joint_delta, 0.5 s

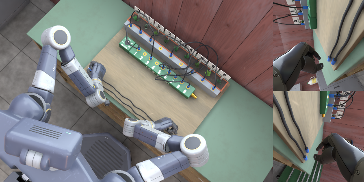R joints 21 91 -128 116 40 -111 85, 407 -248 67, 1 -81 -58, 100 1 0, 5, tips 15 33 125, 15 61 126, 6 44 74, -10 40 66, -22 39 59. L joints 24 94 -133 118 41 -106 88, 403 273 64, -1 81 -59, -100 -1 0, 5, tips 15 -33 124, 15 -61 125, 6 -44 75, -10 -41 66, -22 -39 60. Torso joints 587. Base. Camera 170 -211 1363, 21 17 -96, 64 -77 1

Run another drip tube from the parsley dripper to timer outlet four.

R490472474472480516513499t500499500i500500500m500500500r500500499l500500500 L492471475476479511514499t500500500i500500500m500500500r500500500l500500500
